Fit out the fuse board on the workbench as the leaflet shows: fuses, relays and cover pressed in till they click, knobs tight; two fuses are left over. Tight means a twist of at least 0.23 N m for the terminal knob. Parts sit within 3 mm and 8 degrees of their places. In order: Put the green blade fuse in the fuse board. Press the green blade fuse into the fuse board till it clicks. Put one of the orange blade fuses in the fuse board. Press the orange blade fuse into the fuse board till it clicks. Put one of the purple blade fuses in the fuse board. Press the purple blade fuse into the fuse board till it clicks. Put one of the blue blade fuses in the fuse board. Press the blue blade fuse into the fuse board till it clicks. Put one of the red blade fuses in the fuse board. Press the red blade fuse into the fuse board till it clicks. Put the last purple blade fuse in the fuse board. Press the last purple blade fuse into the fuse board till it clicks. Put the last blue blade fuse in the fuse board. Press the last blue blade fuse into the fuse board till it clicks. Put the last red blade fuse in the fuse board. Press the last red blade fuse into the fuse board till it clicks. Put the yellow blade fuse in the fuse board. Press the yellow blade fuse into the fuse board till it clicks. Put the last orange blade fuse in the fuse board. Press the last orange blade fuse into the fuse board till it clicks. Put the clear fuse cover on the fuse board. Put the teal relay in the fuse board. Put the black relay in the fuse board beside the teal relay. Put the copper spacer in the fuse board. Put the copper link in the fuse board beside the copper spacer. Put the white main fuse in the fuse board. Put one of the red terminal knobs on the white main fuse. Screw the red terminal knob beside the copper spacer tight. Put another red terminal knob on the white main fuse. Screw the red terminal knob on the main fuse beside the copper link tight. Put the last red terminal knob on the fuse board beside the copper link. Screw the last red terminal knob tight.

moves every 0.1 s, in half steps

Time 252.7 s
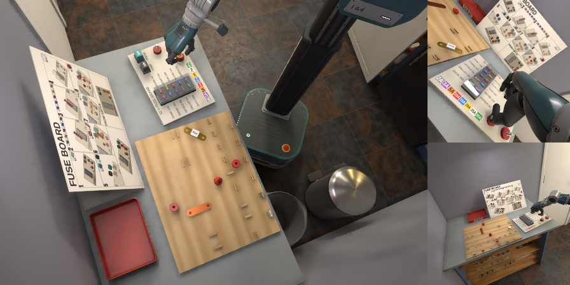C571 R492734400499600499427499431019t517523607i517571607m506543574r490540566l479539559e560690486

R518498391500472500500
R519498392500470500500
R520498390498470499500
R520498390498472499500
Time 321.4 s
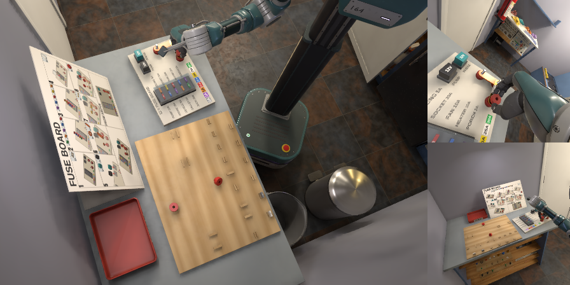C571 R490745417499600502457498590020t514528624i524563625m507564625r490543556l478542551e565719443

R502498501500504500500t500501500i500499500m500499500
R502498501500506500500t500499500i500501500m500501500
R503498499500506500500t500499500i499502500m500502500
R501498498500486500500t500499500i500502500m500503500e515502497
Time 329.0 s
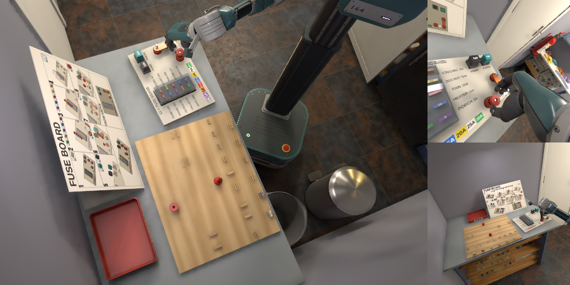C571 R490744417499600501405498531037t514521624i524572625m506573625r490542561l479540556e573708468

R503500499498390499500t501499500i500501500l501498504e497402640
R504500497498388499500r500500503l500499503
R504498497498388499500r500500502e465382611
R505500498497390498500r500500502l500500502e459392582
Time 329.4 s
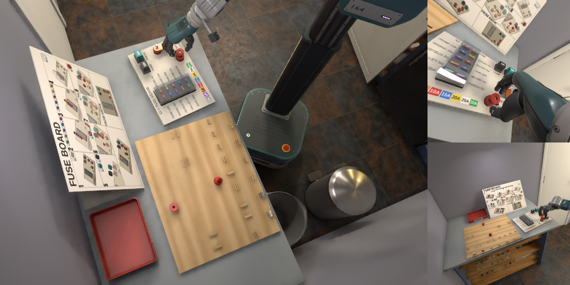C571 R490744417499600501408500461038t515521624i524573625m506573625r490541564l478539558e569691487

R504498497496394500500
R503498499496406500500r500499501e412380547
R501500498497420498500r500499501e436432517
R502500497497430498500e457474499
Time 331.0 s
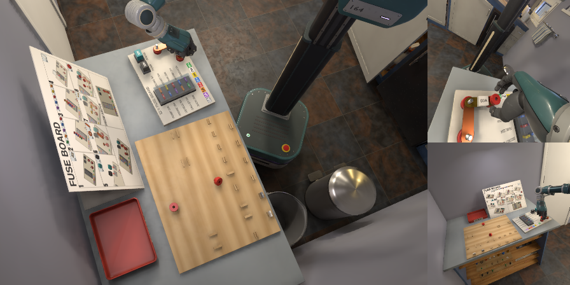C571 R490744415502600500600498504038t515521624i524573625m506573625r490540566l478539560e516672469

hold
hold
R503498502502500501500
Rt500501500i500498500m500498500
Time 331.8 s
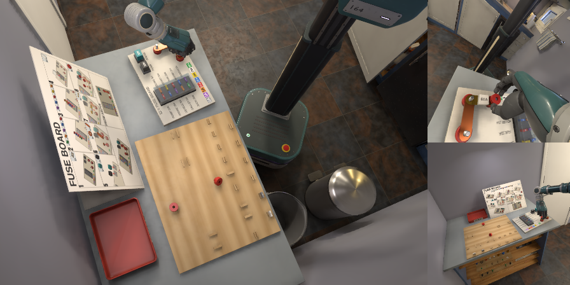C571 R490744416502600500600498505025t515527624i524567625m506567625r490540566l479539559e514670468

R503498502499510502500t500499500i500498500
R504500500500510500500t500505500m500497500
R503500499500510500500t501511498i499495499m500495498r499500497l500500498
R501498498500512500500t501514496i499494498m500493497
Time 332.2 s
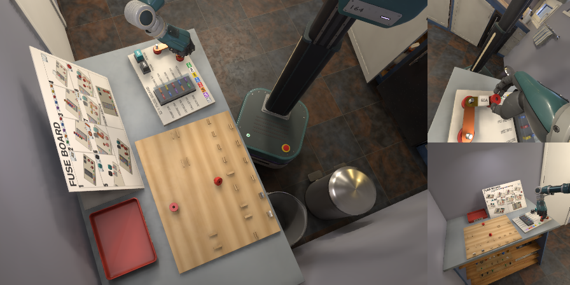C571 R490744416502600500600498497022t515529624i523564625m506566625r490540564l479539558e516671469

R503500499500540500500l501500497
R505500498502578501500t501513497i499493499m499492498r500500497l501500497
R505500498501600503500i499493498e567532549
R505500498501604503500m500493498r500500497l500500498
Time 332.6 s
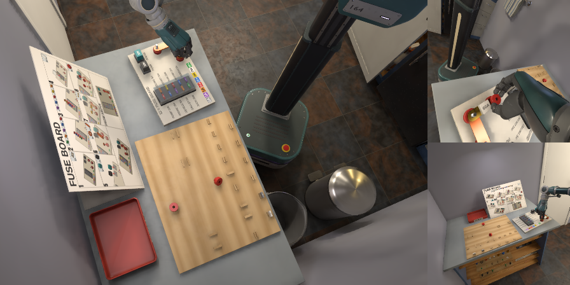C571 R490744416501600499583498444020t515529624i523563625m506564625r490540561l479539555e525676476

R504500497502604501500t501514496i499495498m500494498r500500497l500500498
R504502497500604500500
R504502497501604503500r500501497l500501498
R502500497501604503500e611546519
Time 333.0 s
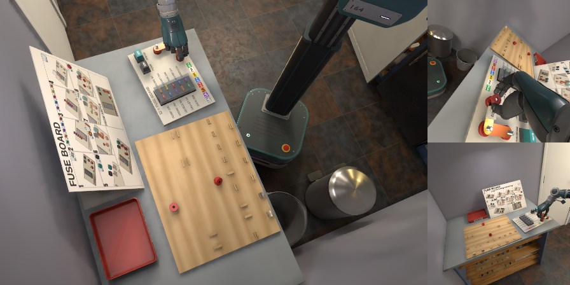C571 R490744416501600499521499402020t514529624i523563625m506565625r490540558l479540553e545683485

R502502497502606501500
R502502497502606501500r500501499l500501499e603546496
R499502497502602501500
R499500497502598501500
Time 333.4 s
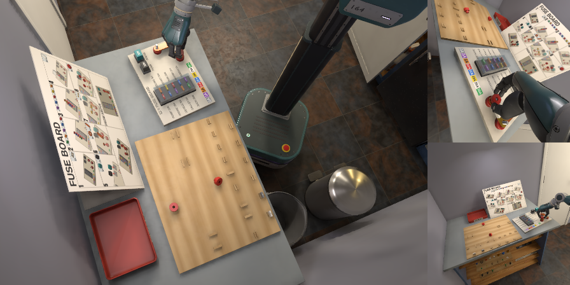C571 R490744417500600498449499414020t515529624i523564625m506565625r490541557l478541551e567692485

R499500497502600501500r499502499l500501499
R497500496502604501500
R499500497503606502500e554564420
R498500499503606502500e515540444
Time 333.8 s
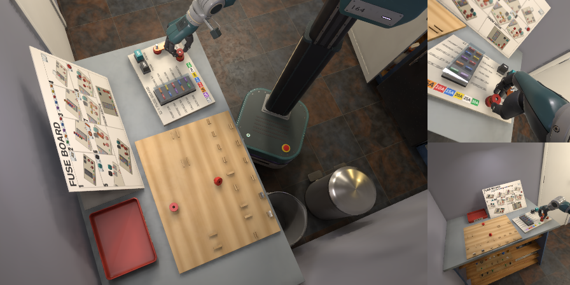C571 R491744417499600499404499472020t515529624i523564625m506565625r490543556l478542551e583706471

R497500501503606502500e480526461
R499500502502606501500e452522466
R500500500502606501500e425518470
R499500502504606500500e415522455
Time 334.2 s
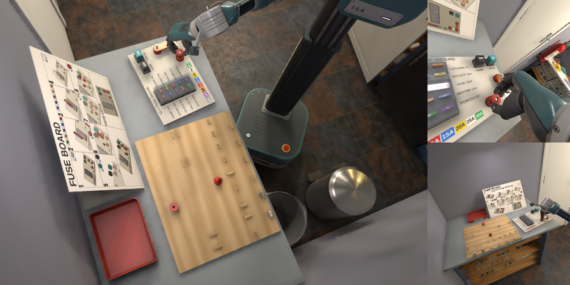C571 R491744416498600499411499546020t515529624i523564625m506564625r490543556l478542551e575711464

R499500502504606500500e432534416
R500500500503606499500
R503498499502578497500
R503498499502536497500
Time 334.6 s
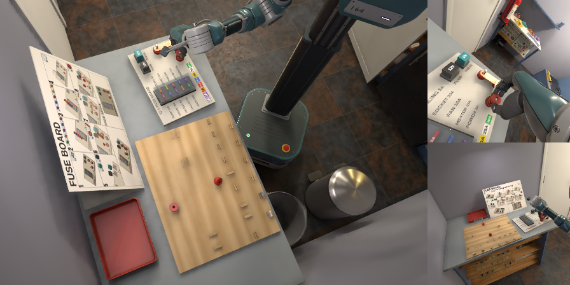C571 R490744416499600501456499590020t514529624i523563625m506565625r490543556l478542551e566718444

hold
R503500502
Rt503513497
R502500501500502500500t501506499i500498500m500497499
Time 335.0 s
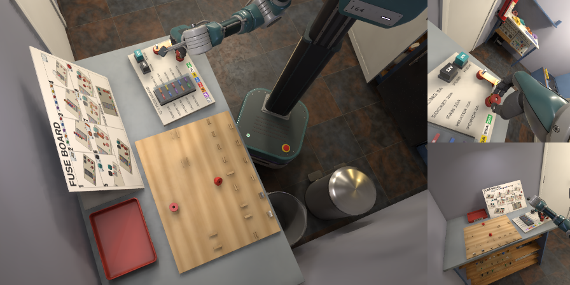C571 R490745417499600501457499590020t515529624i523563625m506565625r490543556l478542551e565719443

R502498501500506500500t499500500i499500500m500501500e502504485
R502498501500508500500t499499500i500501500e506508473
R503498499500506500500t500499500i500502500m500502500e507508472
R502498501500478500500t500498500i500502500m500502500e516500512
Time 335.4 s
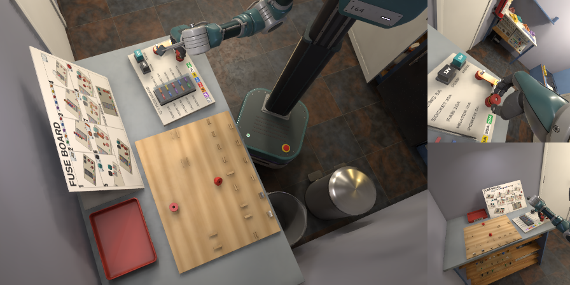C571 R490744416500600501459499591025t514527624i523565625m506567625r490543556l478542551e567720439

R501500503500432500500t500497500i500503500m500503500
R503500504500400500500t500494500i500506500m500506500r500499502l500499501
R504498505499390502500t501495500i500506500r500498506l501498505e525444640
R503498502499390502500r500499504l501498504
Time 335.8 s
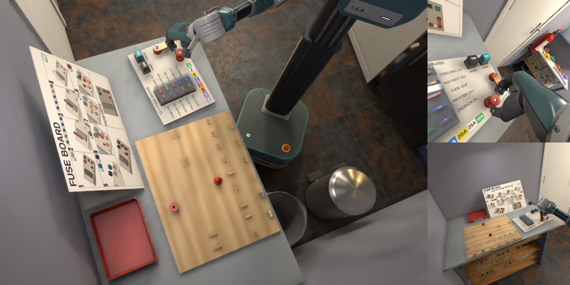C571 R490744417499600502410498544036t514521624i523572625m506573625r490541560l478540554e572713459

R503500499498388499500i500502500r500499503l500500504
R501498498498388499500r500498504l500499504e479386635
R503498499497388498500l501499504e464376617
R504500497497390498500e461390586
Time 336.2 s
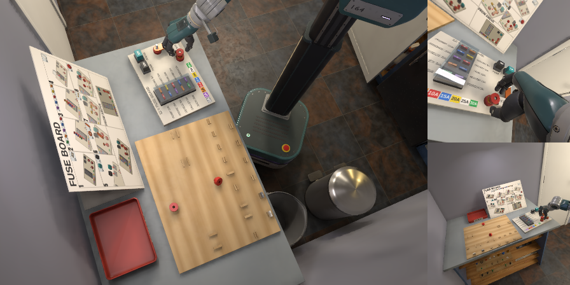C571 R490744417500600501406500465038t515520624i523573625m506573625r490539564l479539559e569692486

R504498497496392500500r500500502e430376571
R504498497496402500500r500501501l500500501e411374553
R501500498498418499500r500501501e428420522
R499500497498430499500e453466501
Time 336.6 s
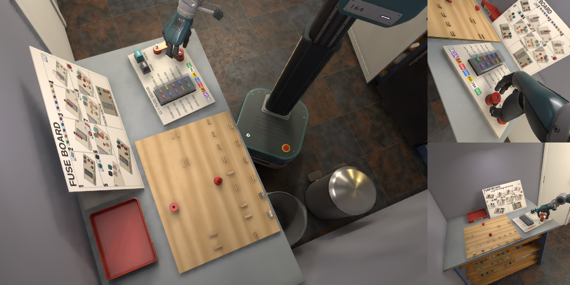C571 R490744417499600500447500415038t515520624i523573625m506573625r490540565l478539560e555670496

R503498495497430498500e464494491
R503496495497424498500e476532477
R501498494497418501500e480564461
R500498496497408501500e472580443
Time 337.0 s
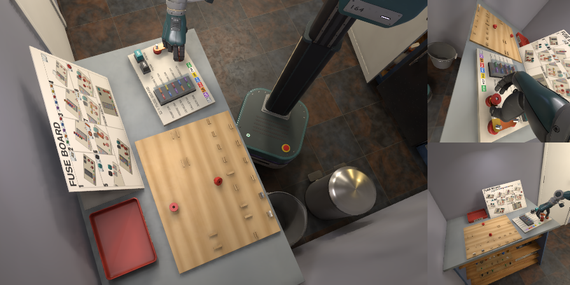C571 R490744416500600499500499400038t515520624i523573625m506573625r490540566l478539560e550675492

R502498497498398499500e448566434
R502498497499392497500
R499500497501388498500
R498498499501388498500
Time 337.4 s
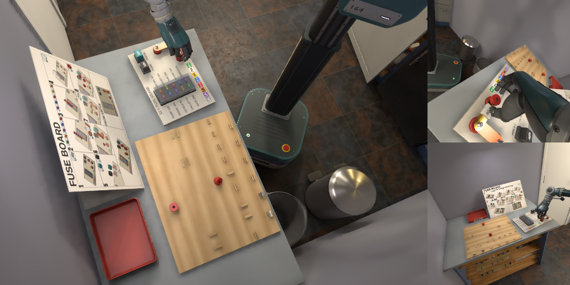C571 R490744416501600498571498430038t515520624i523573625m506573625r490540566l478539560e535681481

R500498500501390498500e400456446
R502498501500390500500
R500498500500390500500e418450442
R500496500501418498500
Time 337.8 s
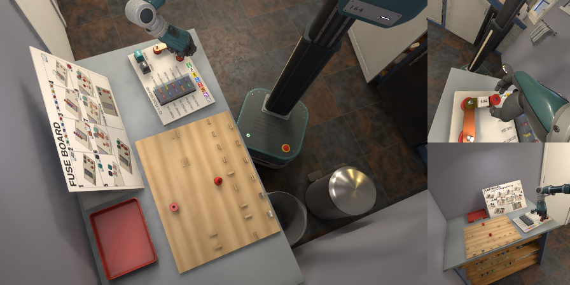C571 R490744415502600499600498501038t515520624i523573625m506573625r490540566l478539560e517672470

R500498500503462499500
hold
hold
Rt500501500i500501500m500499500
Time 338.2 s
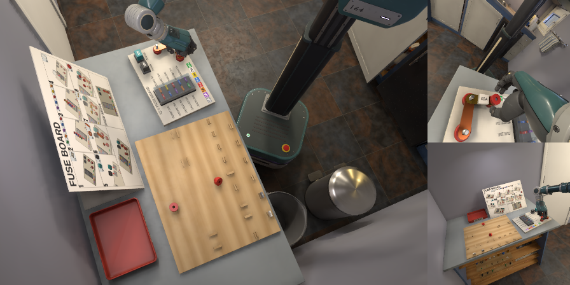C571 R490744416502600501600498510038t515520624i523573625m506573625r490540566l478539560e514670467

R502498501500504500500t500506500i500495500m500494500
R503498499500508500500t500511500i500489500m500489500
R503500499500510500500t500507500m500495500
R503500499500510500500t500504500i500496500m500495500
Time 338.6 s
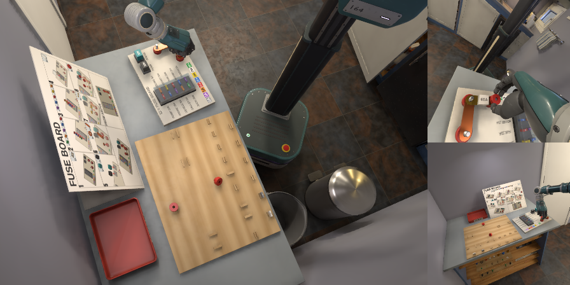C571 R490744415502600500600498504023t515527625i524564625m506566626r490540566l478539560e514670468

R503500499500510500500i500501500m500497499
R502500501500510500500t501508498i500498499m500495498r500500499l501500498
R502500501499510502500t502514496i499495498m500493497r500500497l501500497
R503500499499516502500t501512496
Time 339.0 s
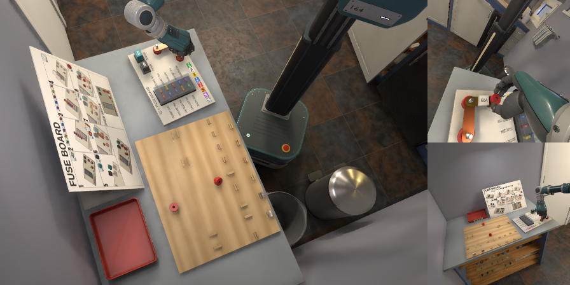C571 R490744416502600500600498496021t515529624i524564625m506565626r490540564l479539558e516671469

R504500500502548501500t501509498i499496499m500494498r500500497l501500497
R504500500502582501500r500500497
R504500500500600500500t501510497l501501498
R505500498499604502500t502512497i499495499m500494498r500500497l500500498e580532549
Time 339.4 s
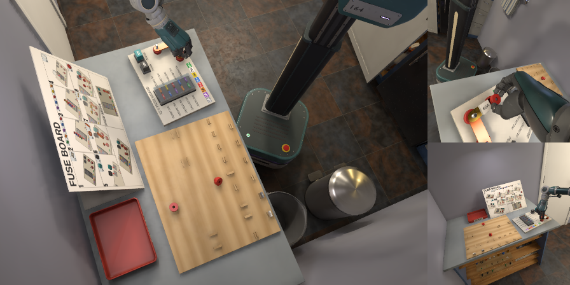C571 R490744416502600499581498441021t514529624i523564625m506565625r490540560l479539555e526677476

R504502497501604503500t502513496m500493497l500500498
R504502497502604501500t502514496r500501497l500500498
R504502497502606501500l500501498
R502500497502606501500e612552517
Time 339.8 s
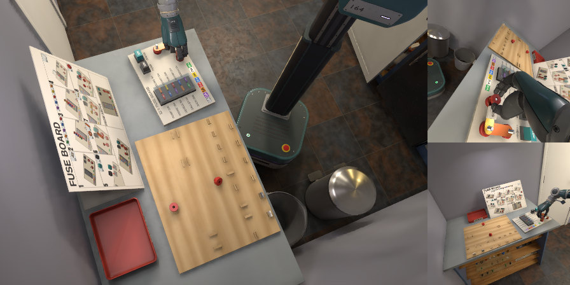C571 R490744416501600499517499401020t514529624i523564625m506565625r490541557l479540552e546683485

R502500497501606503500
R502502497501604503500r500501499l500501499e604546494
R500502496502600501500
R499500497502598501500
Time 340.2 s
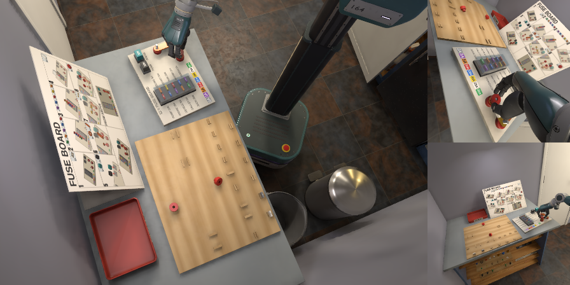C571 R490744417500600498446499416020t515529624i523564625m506565625r490541556l478541551e568693485

R499500497503600502500t503513497r499502499l500501500
R499500497503604502500e576578414
R499500497502606501500e548562422
R499500497502606501500e510540446
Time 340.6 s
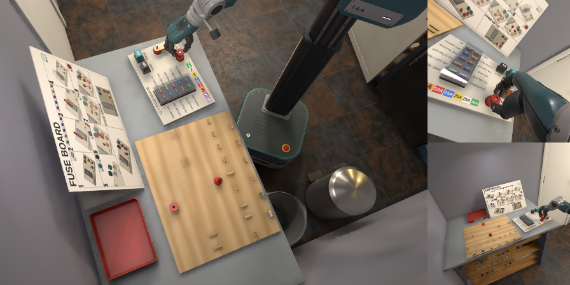C571 R491744417499600499403499475020t516529624i523564625m506565625r490543556l478542551e583706470

R498500499503606502500e475526463
R498500499503606502500e445522467
R498500499502606501500e419516469
R498500499503606499500e416524449
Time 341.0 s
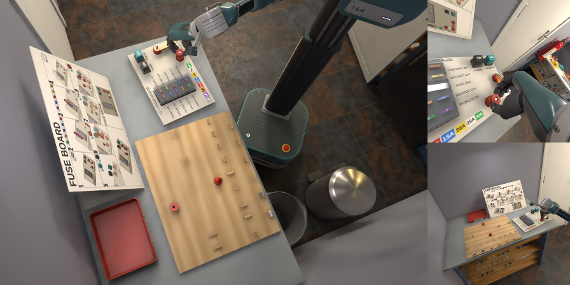C571 R491744417498600499413499550020t516528624i523564625m506564625r490543556l478542551e574711463

R500500500504606500500
R501500498504602500500e457542384
R502500497504570497500t501515496m500496499
R501500498502530497500
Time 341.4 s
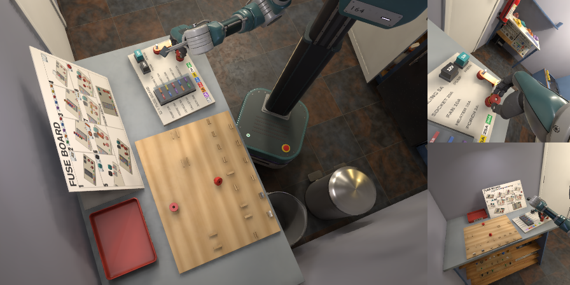C571 R490744416499600501457498590020t514529624i523564625m506565625r490543556l478542551e566718444

hold
Rt503513496m500493497
Rt503511497m500494498
R502500501500502500500t501505499i500498499m500498499
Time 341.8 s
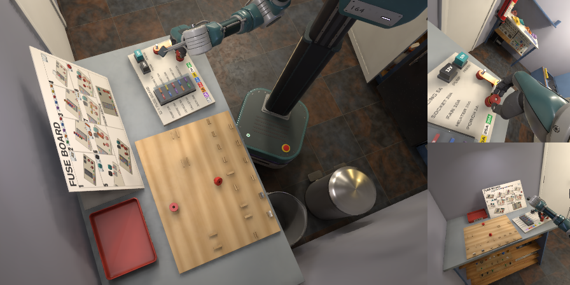C571 R490744417499600502457498590020t514529624i523564625m506565625r490543556l478542551e565719443

R502500501500506500500t499500500i500501500m500501500
R502500501500508500500t500499500
Rt500499500i500502500m500502500e511506472
R502498501500468500500t500498500i500503500m500503500
